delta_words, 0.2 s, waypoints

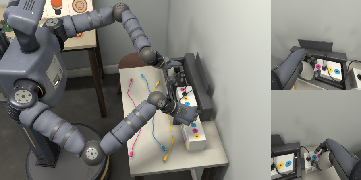R 203 1025 742, 25 87 42, 89 -3 -45, 12, tips 15 28 125, 15 65 125, 6 44 74, -10 40 66, -22 39 59. L 177 1024 938, 32 88 -36, -76 1 -65, 11, tips 15 -28 124, 15 -66 125, 6 -43 74, -10 -40 66, -21 -39 60. Base. Camera 1190, -2 76 65, 100 3 0

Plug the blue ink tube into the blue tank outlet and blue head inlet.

R left 12 up 9 near 8 tipnear 7 ccw 4t500501500i500501500m500500500l500500500 L left 15 up 8 away 9 tipaway 6 cw 1 tipleft 4 open 1t500500500i500500500m500500500r500500500l501500499 B500500500
